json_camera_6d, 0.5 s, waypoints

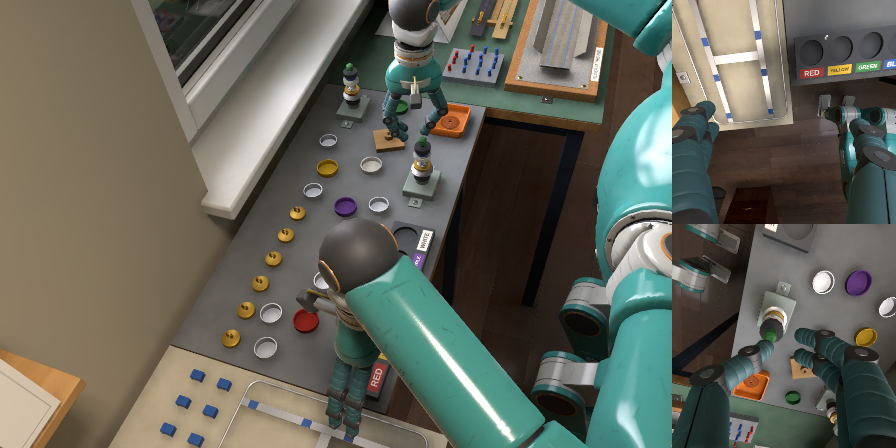R 137 -168 1014, 10 63 77, -99 7 8, 19, tips 0 -19 146, 12 18 146, -12 17 146. L 45 179 705, 11 63 77, 50 -70 51, 126, tips 0 75 145, 12 -74 147, -12 -74 147. Base. Camera 834, -11 -63 -77
{"right": {"position": [0.137, -0.168, 1.014], "rotation": [0.005, 0.770, -0.638, -0.995, 0.071, 0.077], "gripper": 0.019, "thumb": [0.000, -0.019, 0.146], "index": [0.012, 0.018, 0.146], "middle": [-0.012, 0.017, 0.146]}, "left": {"position": [0.045, 0.179, 0.705], "rotation": [-0.860, -0.329, 0.390, 0.500, -0.700, 0.510], "gripper": 0.126, "thumb": [0.000, 0.075, 0.145], "index": [0.012, -0.074, 0.147], "middle": [-0.012, -0.074, 0.147]}, "base": [0.000, 0.000, 0.000]}

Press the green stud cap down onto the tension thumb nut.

{"right": {"position": [0.134, -0.165, 1.016], "rotation": [0.006, 0.770, -0.638, -0.995, 0.070, 0.075], "gripper": 0.020, "thumb": [0.000, -0.020, 0.146], "index": [0.012, 0.019, 0.146], "middle": [-0.012, 0.018, 0.146]}, "left": {"position": [0.045, 0.179, 0.705], "rotation": [-0.860, -0.329, 0.390, 0.500, -0.700, 0.510], "gripper": 0.126, "thumb": [0.000, 0.075, 0.145], "index": [0.012, -0.074, 0.147], "middle": [-0.012, -0.074, 0.147]}, "base": [0.000, 0.000, 0.000]}
